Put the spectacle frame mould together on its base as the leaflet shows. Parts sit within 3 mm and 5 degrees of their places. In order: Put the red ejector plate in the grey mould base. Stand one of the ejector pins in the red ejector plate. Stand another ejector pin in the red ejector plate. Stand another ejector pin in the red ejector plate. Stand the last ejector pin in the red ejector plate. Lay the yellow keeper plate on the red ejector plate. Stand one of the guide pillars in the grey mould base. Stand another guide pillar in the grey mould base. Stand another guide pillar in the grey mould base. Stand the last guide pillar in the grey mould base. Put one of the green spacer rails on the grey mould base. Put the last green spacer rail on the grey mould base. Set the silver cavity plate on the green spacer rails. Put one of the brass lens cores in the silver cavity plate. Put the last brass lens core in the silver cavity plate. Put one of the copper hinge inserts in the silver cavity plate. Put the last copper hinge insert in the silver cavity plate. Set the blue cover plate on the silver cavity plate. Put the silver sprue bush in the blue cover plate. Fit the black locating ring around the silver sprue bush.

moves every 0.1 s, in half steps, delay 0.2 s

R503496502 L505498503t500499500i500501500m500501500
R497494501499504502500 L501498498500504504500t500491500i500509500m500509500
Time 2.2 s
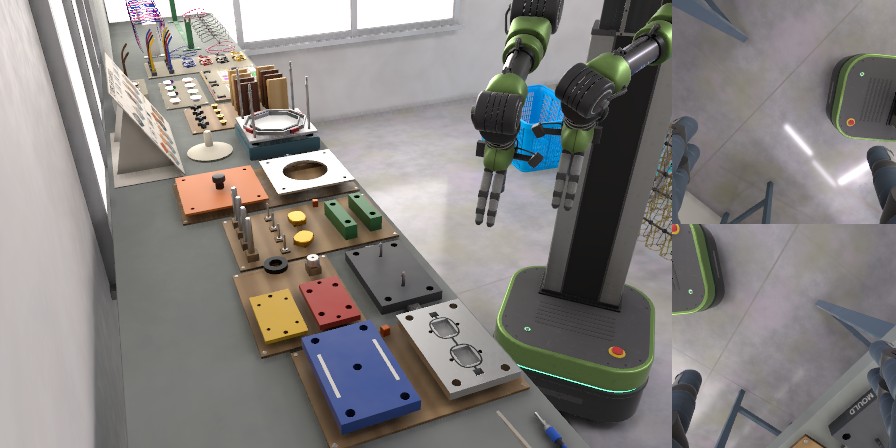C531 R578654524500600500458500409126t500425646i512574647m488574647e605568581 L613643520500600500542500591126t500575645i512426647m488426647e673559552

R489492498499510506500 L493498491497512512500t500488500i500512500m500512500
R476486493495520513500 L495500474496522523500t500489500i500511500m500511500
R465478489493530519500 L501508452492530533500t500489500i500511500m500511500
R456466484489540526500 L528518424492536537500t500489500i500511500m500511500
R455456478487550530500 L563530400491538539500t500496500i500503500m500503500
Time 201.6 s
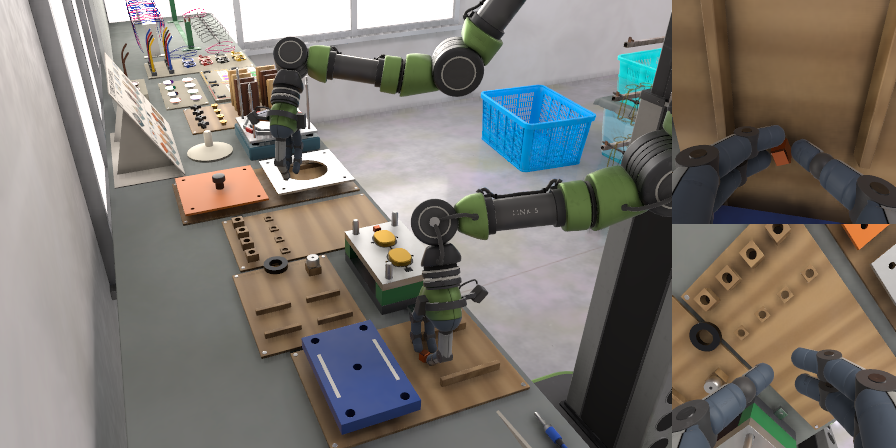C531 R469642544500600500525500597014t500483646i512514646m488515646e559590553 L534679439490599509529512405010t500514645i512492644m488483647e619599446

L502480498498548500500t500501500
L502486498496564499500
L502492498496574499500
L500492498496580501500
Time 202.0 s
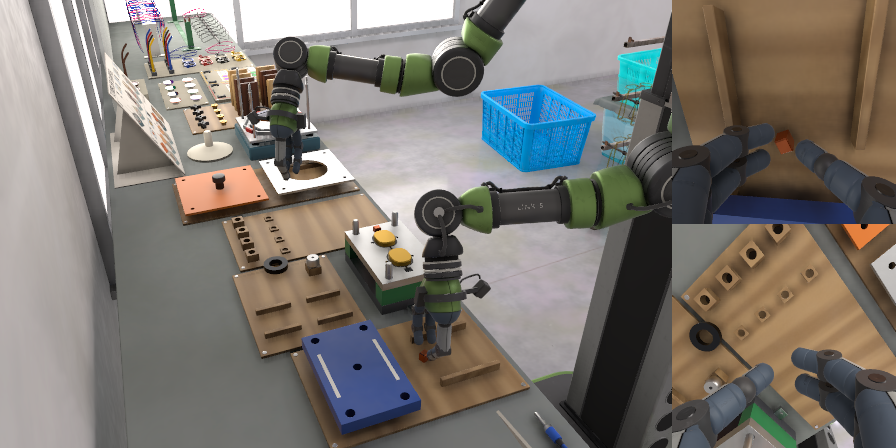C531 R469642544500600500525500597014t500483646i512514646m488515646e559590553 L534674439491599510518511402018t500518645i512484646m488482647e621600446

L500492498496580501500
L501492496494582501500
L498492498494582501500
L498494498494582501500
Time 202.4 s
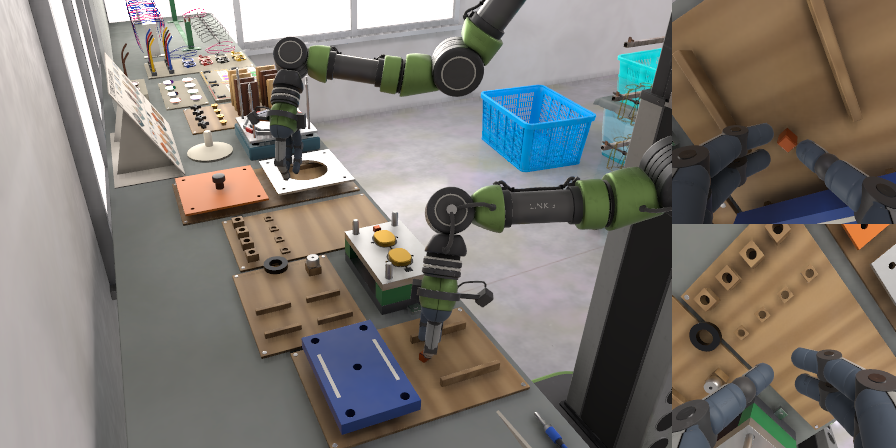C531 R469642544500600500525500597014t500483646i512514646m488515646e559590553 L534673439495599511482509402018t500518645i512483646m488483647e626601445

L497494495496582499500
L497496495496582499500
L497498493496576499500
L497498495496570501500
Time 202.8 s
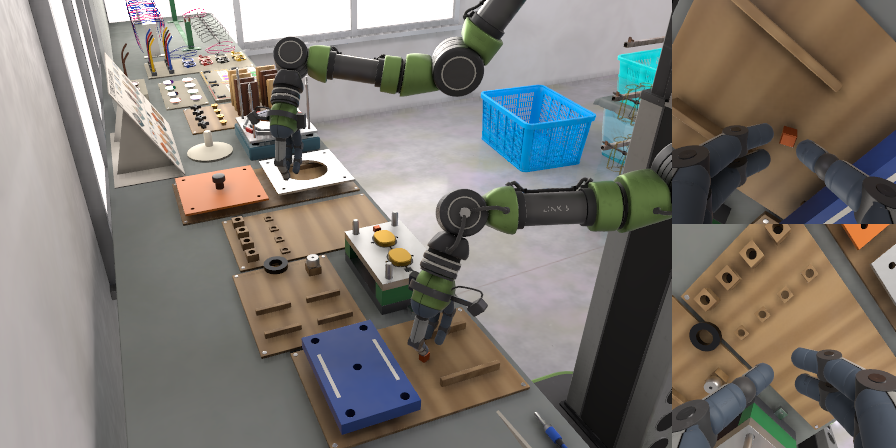C531 R469642544500600500525500597014t500483646i512514646m488515646e559590553 L534672438500600509437507423018t500518645i512483646m488483647e630602445

L499498494498556502500
L501500496498542502500
hold
L502500498
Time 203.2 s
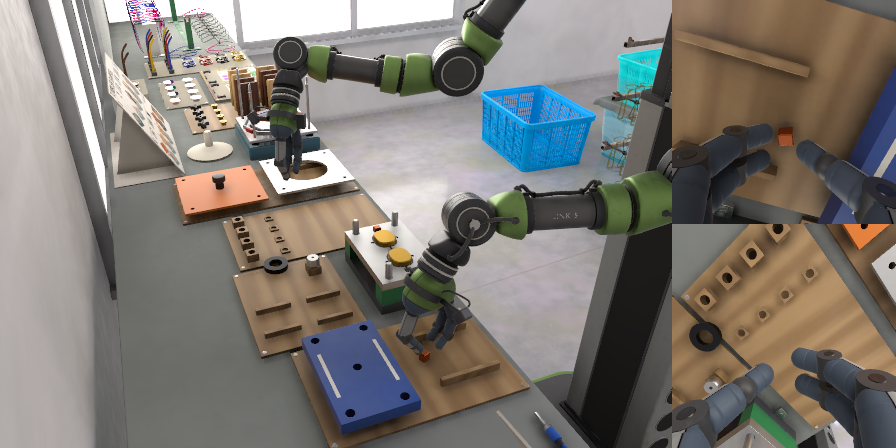C531 R469642544500600500525500597014t500483646i512514646m488515646e559590553 L533672438504600506414506450018t500518645i512483646m488483647e632602444

L502500498500504500500
hold
hold
hold
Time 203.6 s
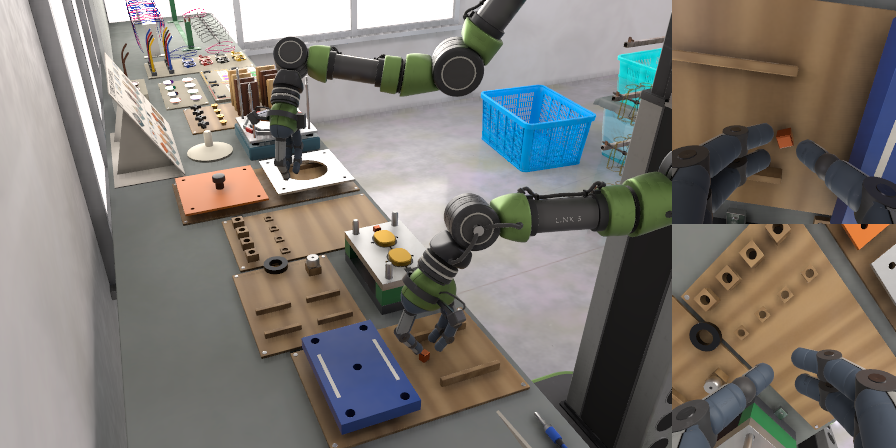C531 R469642544500600500525500597014t500483646i512514646m488515646e559590553 L533672437504600505407505462018t500518645i512483646m488483647e633602444

L502502498500506500500
L502506498500512500500
L502512498500520500500
L500520500500522500500
L502526500500518500500
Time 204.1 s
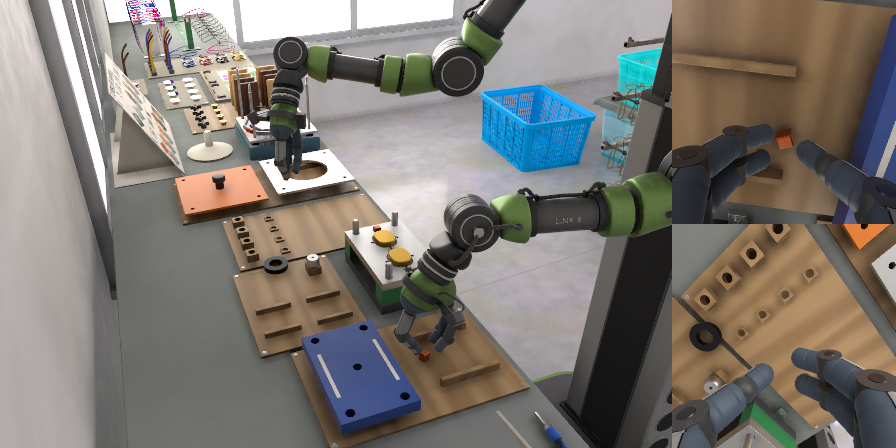C531 R469642544500600500525500597014t500483646i512514646m488515646e559590553 L533673437504600505406506465018t500518645i512483646m488483647e633602444

L502530500
L502524500
hold
L502504498
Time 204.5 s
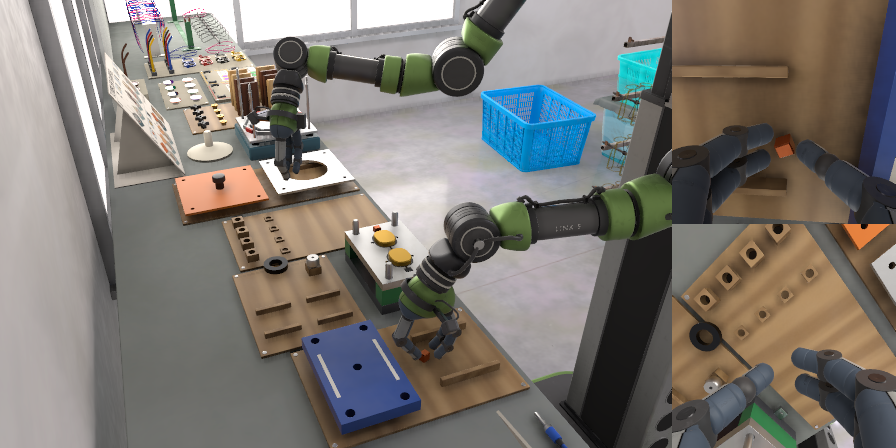C531 R469642544500600500525500597014t500483646i512514646m488515646e559590553 L533677437505600504403506475018t500518645i512483646m488483647e632602443

hold
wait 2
Lt500496500i500503500m500505499
Li500504500m500506499
Lt500496500i500504500m500506500
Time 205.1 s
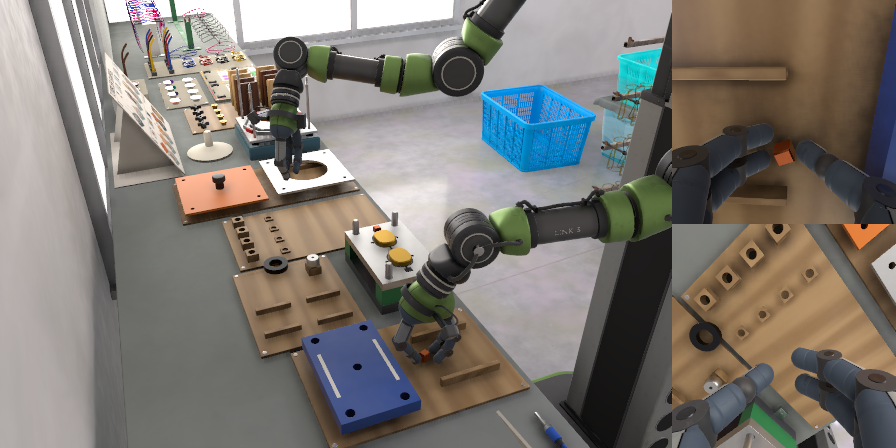C531 R469642544500600500525500597014t500483646i512514646m488515646e559590553 L533678437505600504403506475018t500518645i512483646m488483647e632602443

Lt500496500i500504500m500505500
Lt500498500i500504500m500502500
Lt500501500i500504500m500499500
Li500504500
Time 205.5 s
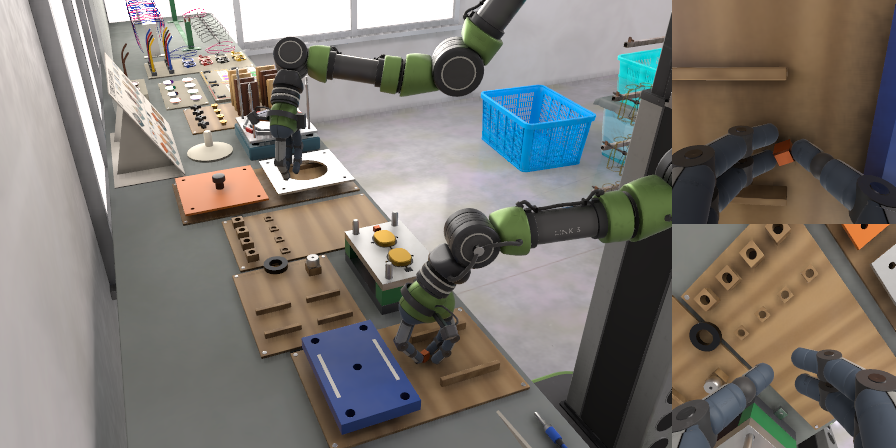C531 R469642544500600500525500597014t500483646i512514646m488515646e559590553 L533678437505600504403506475010t500515645i512487646m488487647e632602443

Li500505500
hold
Lt500498499i500500499m500502499
Lt500494498i500502499m500505498
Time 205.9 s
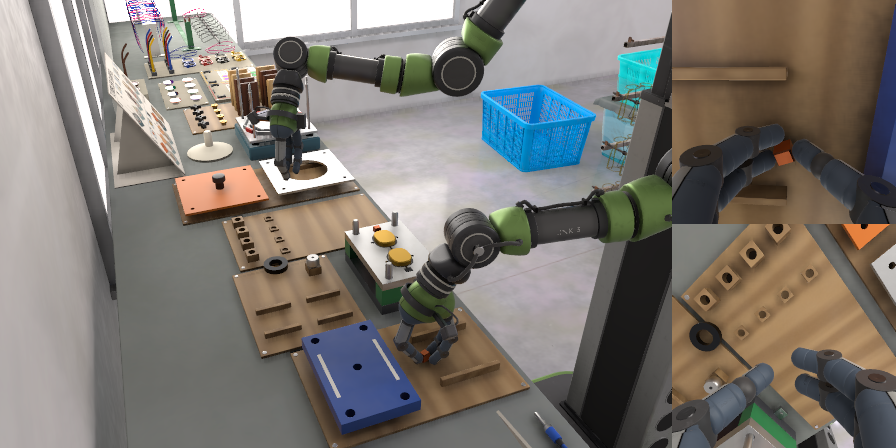C531 R469642544500600500525500597014t500483646i512514646m488515646e559590553 L533678437505600504403506475009t500515646i512491646m488487647e632602443

Lt500495500i500502500m500506500
Lt500499500i500500501m500502499
Lt500498499i500502499m500504498
Lt500496497i500503498m500505497
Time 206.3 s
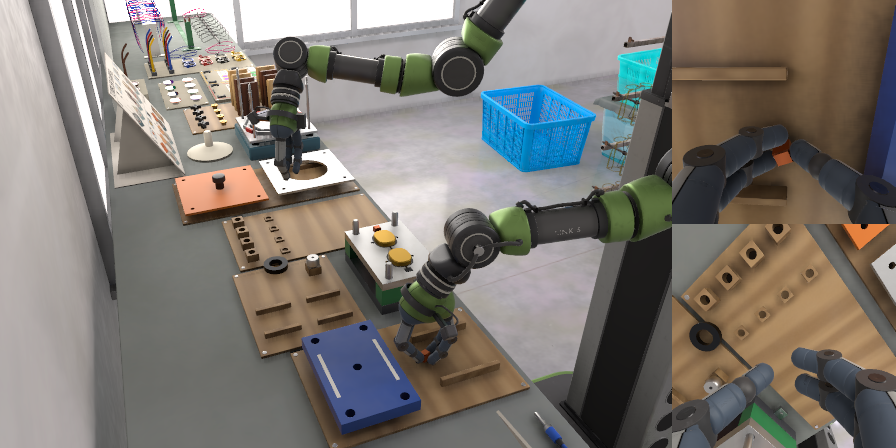C531 R469642544500600500525500597014t500483646i512514646m488515646e559590553 L533678437505600504403506475005t500513645i512495646m488488647e632602443

hold
Lt500495498i500503499m500506498
Lm500507498
Lt500496499i500501500
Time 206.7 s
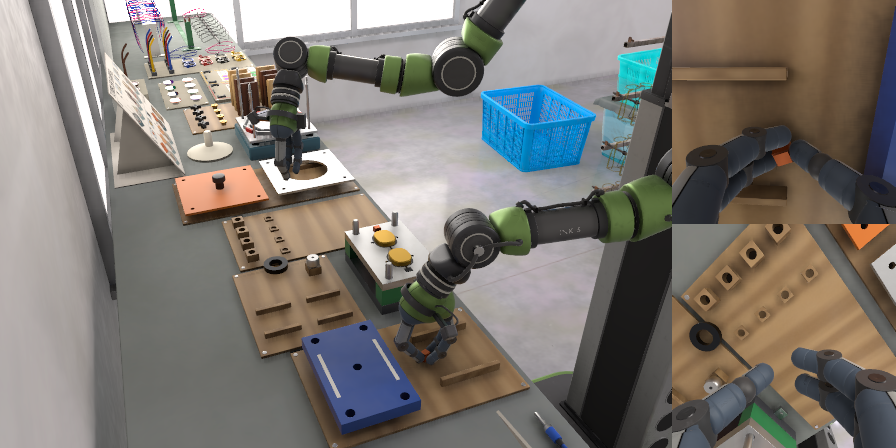C531 R469642544500600500525500597014t500483646i512514646m488515646e559590553 L533678437505600504403506475003t500513644i512497645m488488646e632602443

hold
hold
L502488502
L501474506500504500500
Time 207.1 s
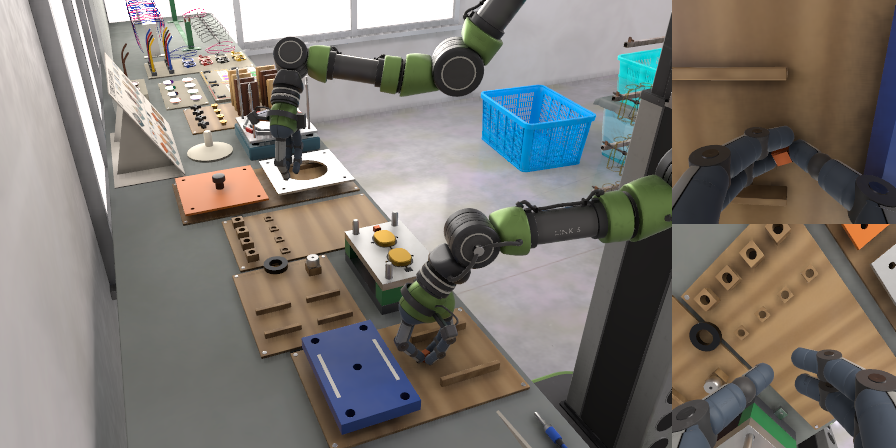C531 R469642544500600500525500597014t500483646i512514646m488515646e559590553 L533678437505600504403506475002t500512644i512499644m488488647e632602443

L499458524500508500500
L499448547500514500500
L495440575500520498500
L495436595500524498500
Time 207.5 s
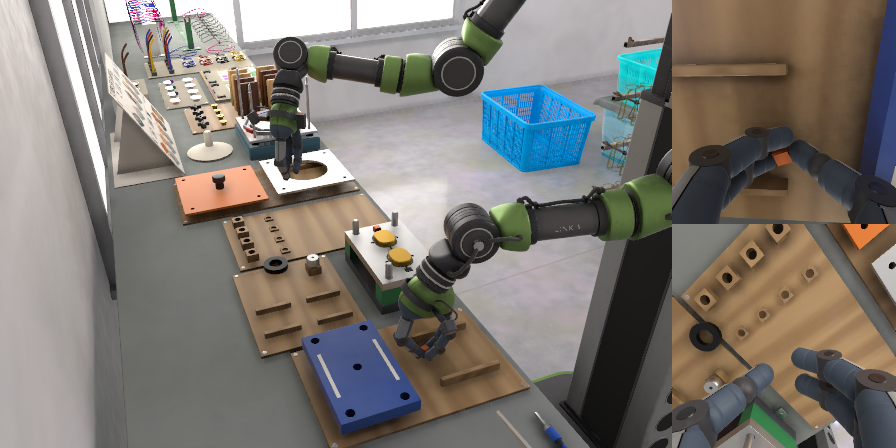C531 R469642544500600500525500597014t500483646i512514646m488515646e559590553 L533675438505600504403506476002t500512644i512499644m488488647e632602444

L492432611502528498500
L491432615502528498500
L491434616503528496500
L492440611503528496500
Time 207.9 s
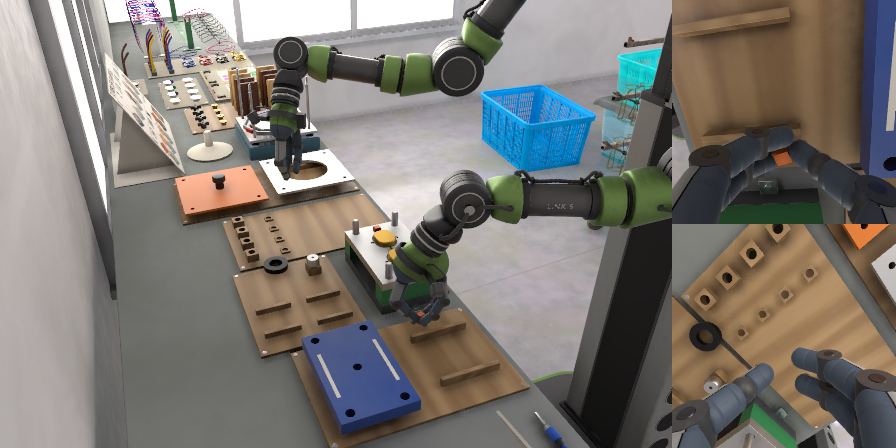C531 R469642544500600500525500597014t500483646i512514646m488515646e559590553 L532666451506600503401506488002t500512644i512499644m488488647e632602445

L494454601501524496500
L495470587502520498500
L496490571502516498500
L497510555502514500500
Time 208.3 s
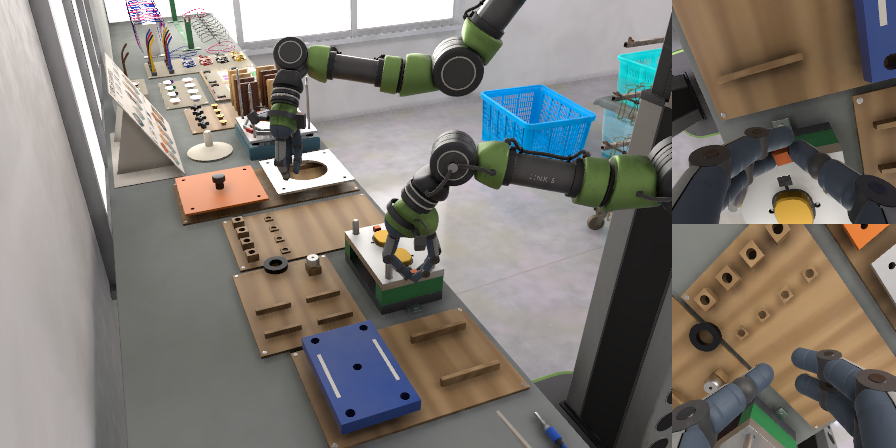C531 R469642544500600500525500597014t500483646i512514646m488515646e559590553 L530657469508600503400508503002t500512644i512499644m488488647e628601448

L499522536
L500530520500508500500
L502524509
hold
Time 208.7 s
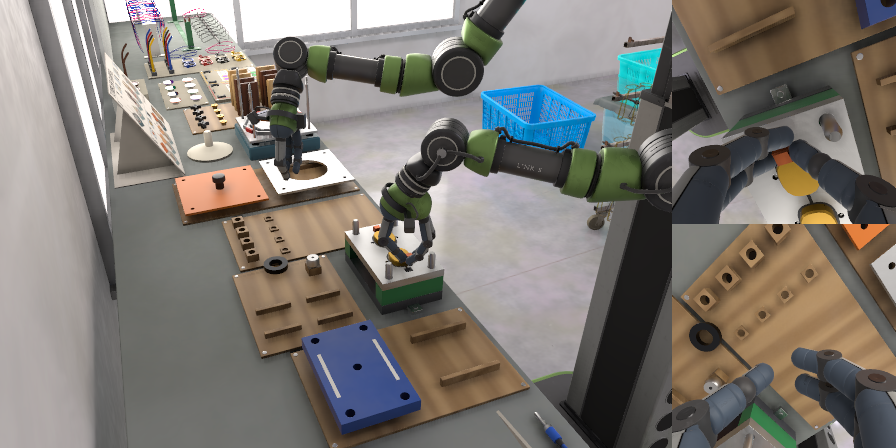C531 R469642544500600500525500597014t500483646i512514646m488515646e559590553 L529657479509600502401508511002t500512644i512499644m488488647e624600450

hold
L502500498502500500500
hold
hold
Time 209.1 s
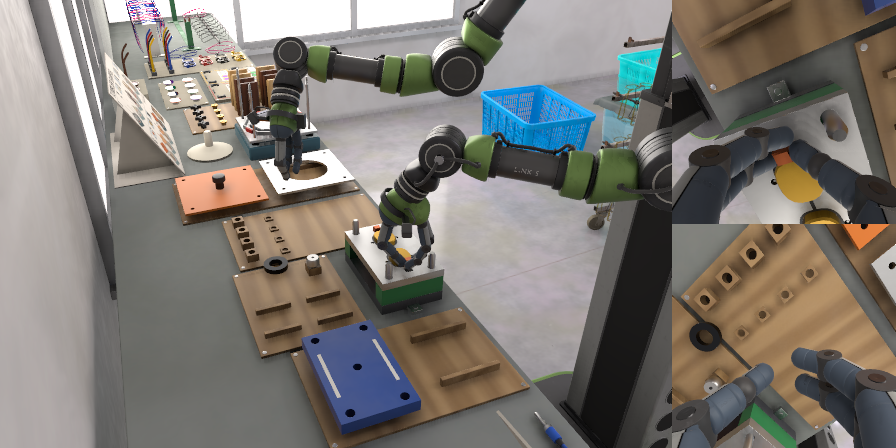C531 R469642544500600500525500597014t500483646i512514646m488515646e559590553 L529660481509600502401509513002t500512644i512499644m488488647e624600451

hold
L502500498
L504504499500502500500
L504506499502502500500
L504508499
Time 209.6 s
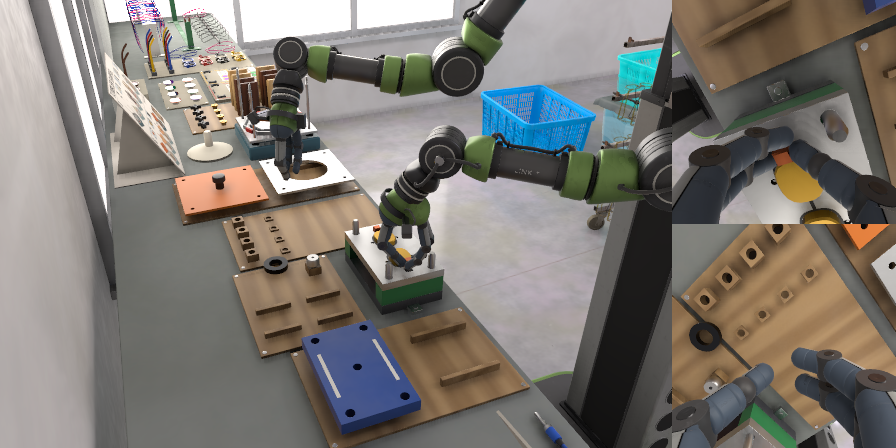C531 R469642544500600500525500597014t500483646i512514646m488515646e559590553 L529660481509600503401509513002t500512644i512499644m488488647e624600451

L502510498
L502510498
L502508498
hold
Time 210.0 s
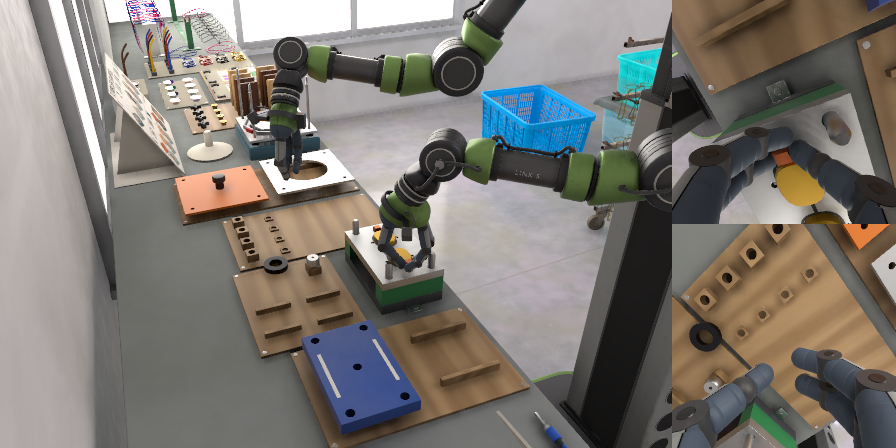C531 R469642544500600500525500597014t500483646i512514646m488515646e559590553 L529661481509600504401508514002t500512644i512499644m488488647e624600451

Lt500497499m500508497
L502500498
hold
hold
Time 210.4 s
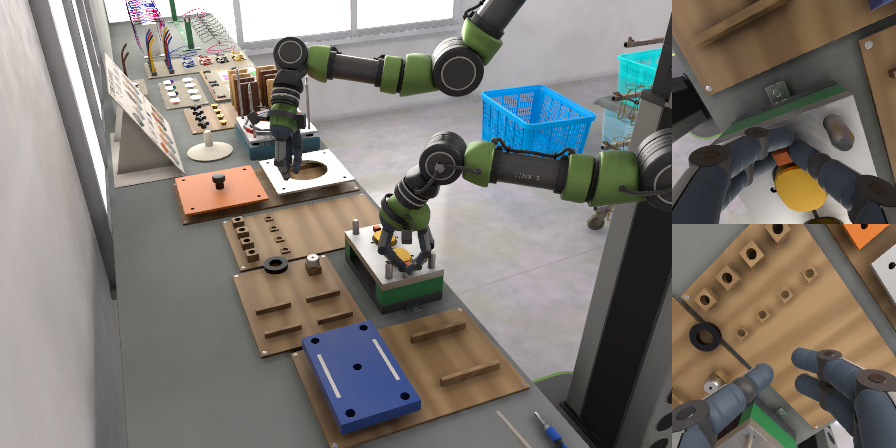C531 R469642544500600500525500597014t500483646i512514646m488515646e559590553 L529662480509600504401509514002t500512644i512499644m488488647e624600451

hold
hold
L504498499500502500500m500506497
Lt500499500m500502499
Lt500501500i500499500m500499500
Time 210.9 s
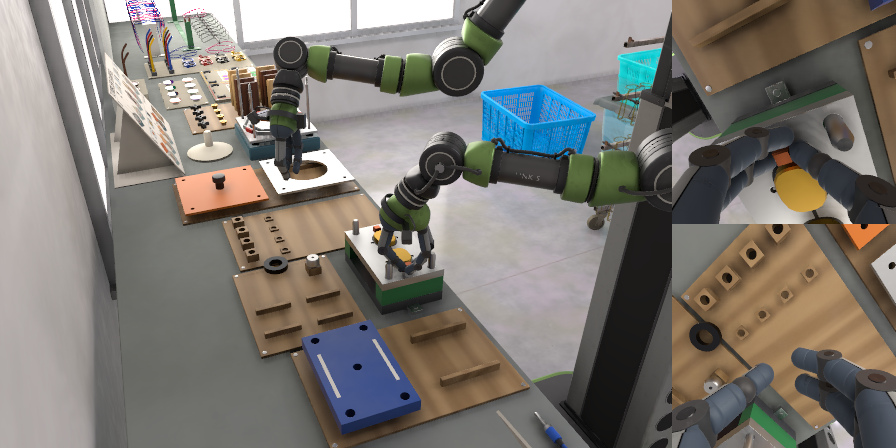C531 R469642544500600500525500597014t500483646i512514646m488515646e559590553 L529662480509600504401508514002t500513645i512499644m488488647e624600451

L502500498500500500500t500502500i500498500m500498500
Lt500503500i500496500m500497500
L502498500
L502490500t500503500
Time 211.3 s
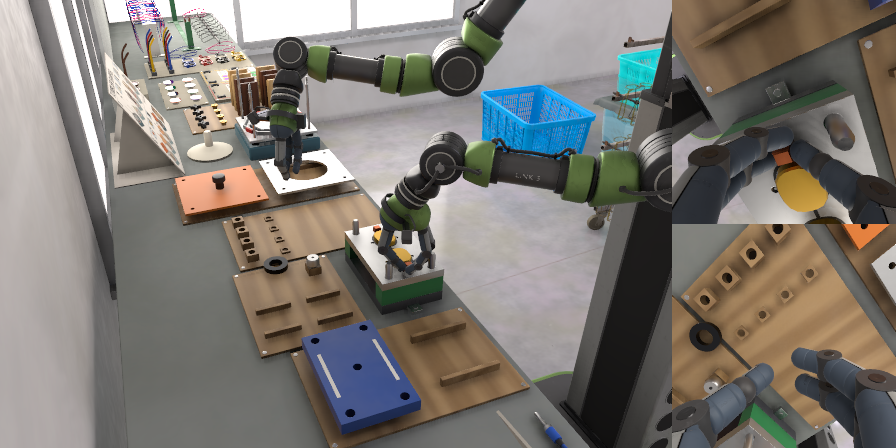C531 R469642544500600500525500597014t500483646i512514646m488515646e559590553 L529662480509600503402508515004t500514645i512498644m488487647e624600450

L502480500
L502468498t500501500i500494501
L502464498t500499501i500492502
L502472498t500499501i500492502
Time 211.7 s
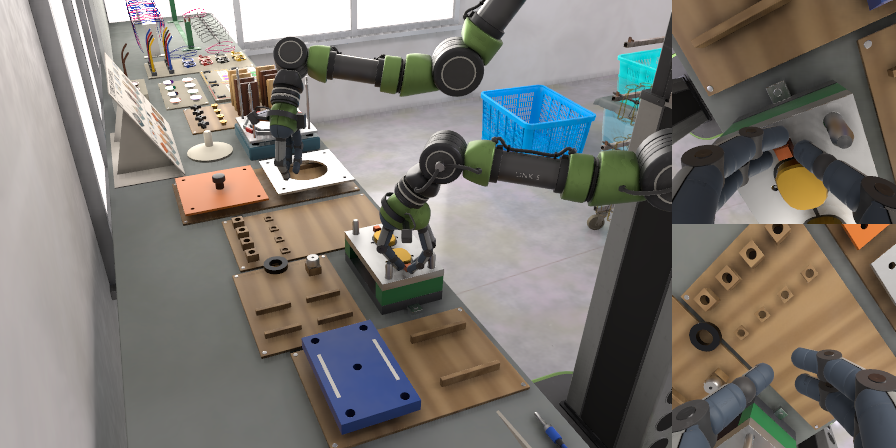C531 R469642544500600500525500597014t500483646i512514646m488515646e559590553 L529662481509600503401509515009t500516645i512495644m488484647e624600451

L502484498500498500500
hold
Li500498500
hold
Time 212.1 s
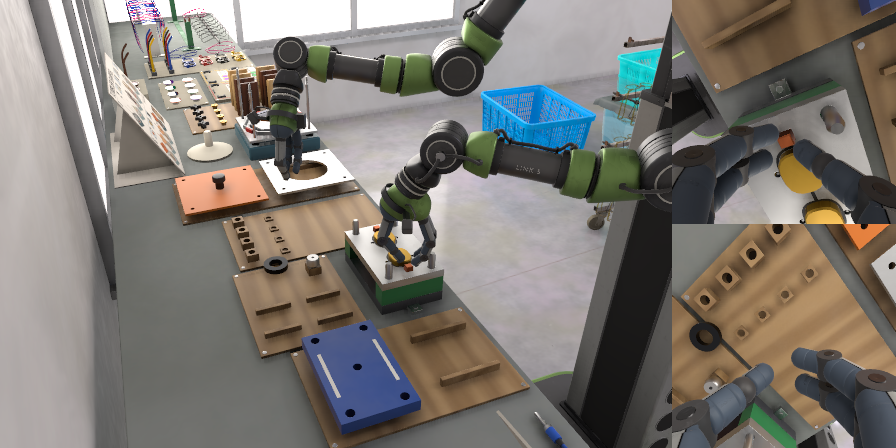C531 R469642544500600500525500597014t500483646i512514646m488515646e559590553 L529657480509600503401509515013t500516645i512487646m488484647e624600450

hold
Rt500492499i500509500m500508500 L502484498503498505500t500509500i500491500m500492500
Rt500484499i500518500m500517500 L503472496509492506500t500517500i500483500m500484500
Rt500478500i500523500m500522500 L501466486520476504500t500523500i500478500m500478500
L499470475529458496500i500483500
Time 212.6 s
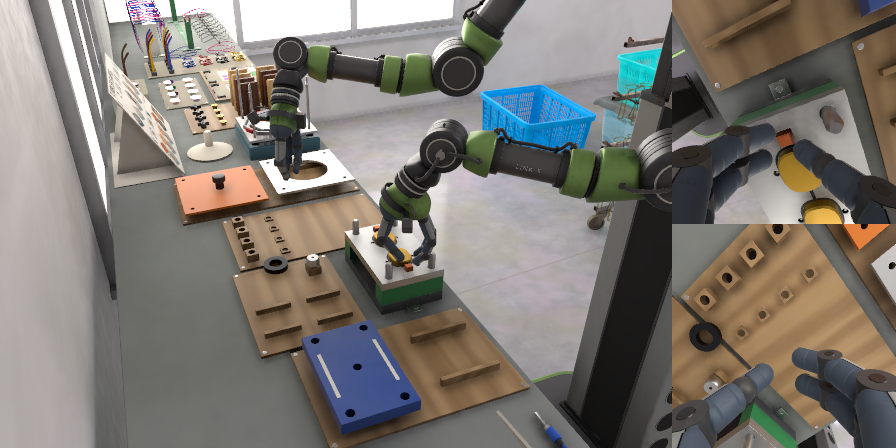C531 R469642544500600500525500597015t500483646i512515646m488516646e559590553 L529657480509600504401508514015t500516646i512485646m488484647e624600450

L495480464537444487500t500509500
Ri500504500 L492488458541436478500
L491494455540432471500
L491498455540430465500
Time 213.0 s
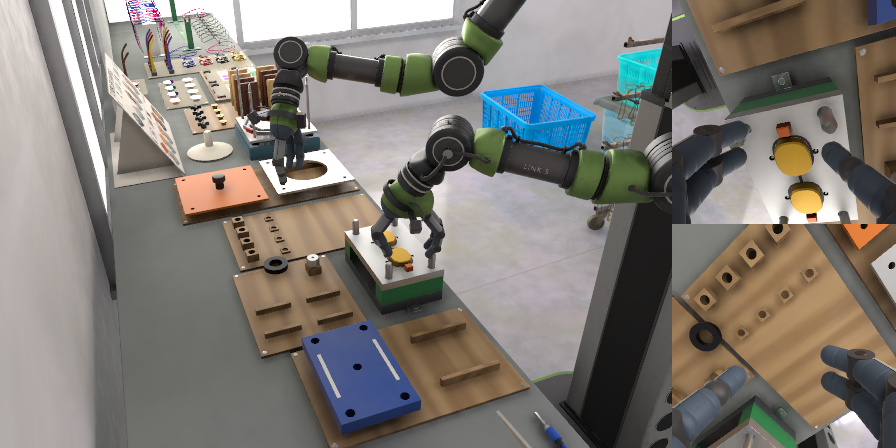C531 R469642544500600500525500597059t500461646i512537646m488537647e559590553 L529652478507598518400508497059t500539646i512463647m488463647e626601449

L491500455538430463500
L492502458537432460500
L492502458535432456500
L494502458532434453500
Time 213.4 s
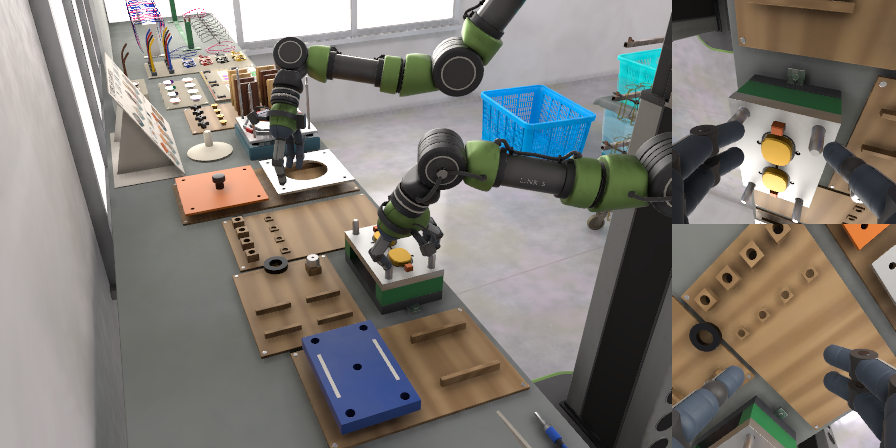C531 R469642544500600500525500597061t500460646i512539646m488538646e559590553 L527651472512589543411529465061t500540646i512461646m488461647e622600446

L492502458530434451500
L494502458529436449500
L494502460529436449500
L496502460527436446500
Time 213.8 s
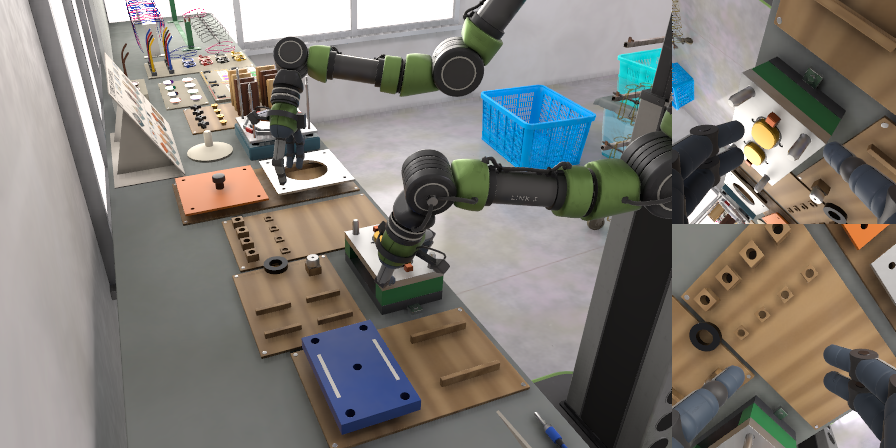C531 R469642544500600500525500597061t500460646i512539646m488538646e560590553 L525652466512576564439556445061t500540646i512461646m488461647e616598443

L495502462526438444500
L495502462524438444500
L495502462522440441500
L496502460520438441500
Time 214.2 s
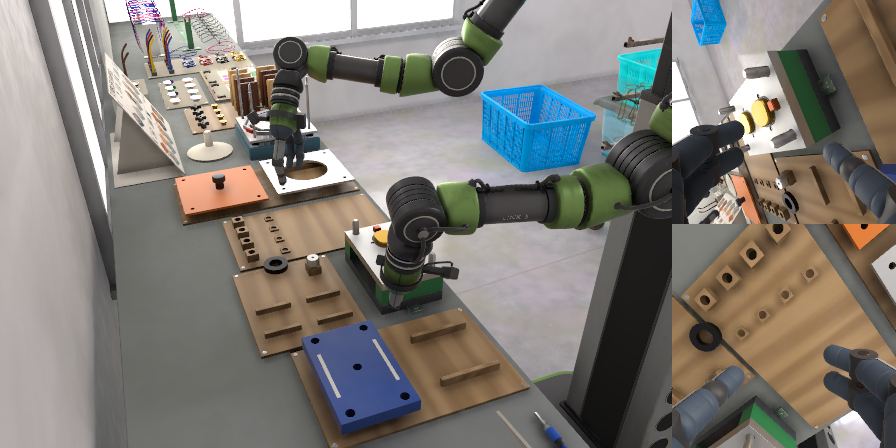C531 R469642544500600500525500597061t500460646i512539646m488538646e560590553 L524652461508564577474576440061t500540646i512461646m488461647e609596439

L496500460518438440500
L496502460516438442500
L494500458514436444500
L495500456511432447500
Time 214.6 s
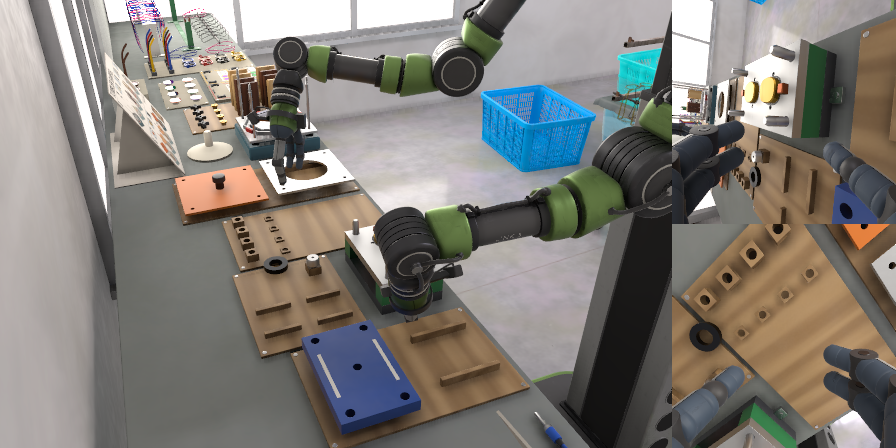C531 R469642544500600500525500597061t500460646i512539646m488538646e560590553 L523652455497551586525584451061t500540646i512461646m488461647e603592434

L495500454510428453500
R505498497 L497500453506424458500
R507500485500496502500 L498500451503422464500
R513504466498494502500 L496500450502418468500
